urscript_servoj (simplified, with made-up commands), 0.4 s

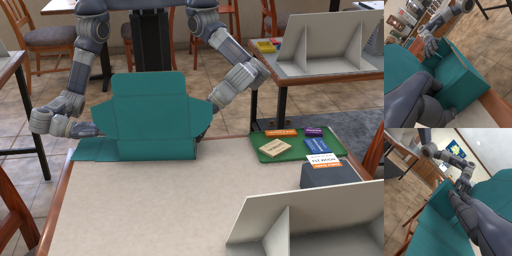R joints 40 36 -34 73 91 -93 -84, 505 -142 752, 15 55 -82, 3 83 56, 31, tips 55 104 74, 25 146 94, 4 153 102, -17 145 98, -40 123 85. L joints 33 63 -55 67 91 -87 -77, 554 116 794, 15 -15 -98, 16 98 -12, 4, tips 15 -34 123, 20 -53 125, 2 -53 126, -13 -53 122, -28 -84 109. Torso joints 410. Base. Camera 1588 31 1428, -86 7 -50, 10 99 -4
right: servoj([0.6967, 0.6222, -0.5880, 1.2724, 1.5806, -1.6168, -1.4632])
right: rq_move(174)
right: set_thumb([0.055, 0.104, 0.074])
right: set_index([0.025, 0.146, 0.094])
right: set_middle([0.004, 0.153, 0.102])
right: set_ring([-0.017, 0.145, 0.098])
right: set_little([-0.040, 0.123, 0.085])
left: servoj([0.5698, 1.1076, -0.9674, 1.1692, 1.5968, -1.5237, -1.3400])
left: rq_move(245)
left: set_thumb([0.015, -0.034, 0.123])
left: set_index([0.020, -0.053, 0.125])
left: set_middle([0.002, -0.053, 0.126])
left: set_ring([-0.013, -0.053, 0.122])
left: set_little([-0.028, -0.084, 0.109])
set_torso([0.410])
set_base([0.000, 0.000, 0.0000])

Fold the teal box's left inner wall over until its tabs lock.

right: servoj([0.6902, 0.6205, -0.6063, 1.2663, 1.5445, -1.6161, -1.4721])
right: rq_move(216)
right: set_index([0.036, 0.130, 0.109])
right: set_middle([0.004, 0.154, 0.101])
right: set_ring([-0.018, 0.145, 0.098])
right: set_little([-0.042, 0.116, 0.092])
left: servoj([0.5701, 1.1110, -0.9657, 1.1655, 1.5938, -1.5214, -1.3388])
left: rq_move(255)
left: set_thumb([0.018, -0.058, 0.113])
left: set_index([0.020, -0.037, 0.118])
left: set_middle([0.005, -0.039, 0.119])
left: set_ring([-0.012, -0.048, 0.119])
left: set_little([-0.028, -0.082, 0.109])
set_torso([0.409])
